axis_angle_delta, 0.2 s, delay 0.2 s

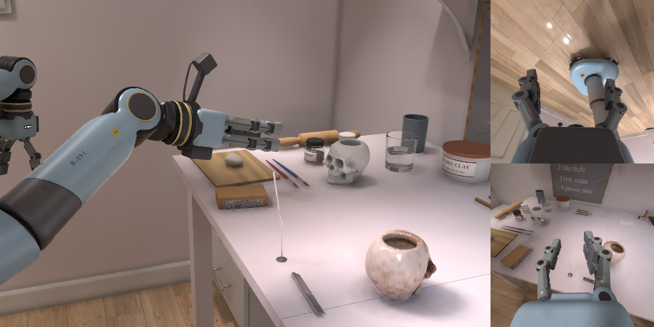R 484 -338 989, 83 -50 -25, -49 -87 9, 42. L 475 241 813, -13 0 -99, 0 -100 0, 104. Camera -248 -659 1222, 85 41 -33, 44 -90 0

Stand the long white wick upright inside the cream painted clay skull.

right position: 0.0 0.5 -5.5; rotation: 0.32 0.94 -0.12 17.8
left position: 0.0 0.0 0.0
